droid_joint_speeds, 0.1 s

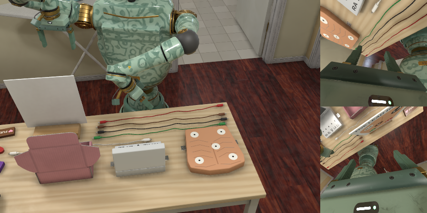R joints 144 44 -101 101 -102 131 -169, 419 -214 423, 0 0 -100, 0 -100 0, 110. L joints 115 13 -115 91 157 -124 68, 435 126 182, -27 43 -86, -74 -67 -11, 66. Torso joints 298. Base. Camera 1459 399 1080, -74 -15 -66, -18 98 -2

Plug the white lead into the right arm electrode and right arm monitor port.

[-0.02, 0.00, 0.00, 0.00, 0.00, -0.02, 0.01, 0.00, -0.68, -0.42, -0.02, -0.74, -0.13, -0.73, -0.51, 0.40, 0.005, 0.000, 0.000, 0.00]
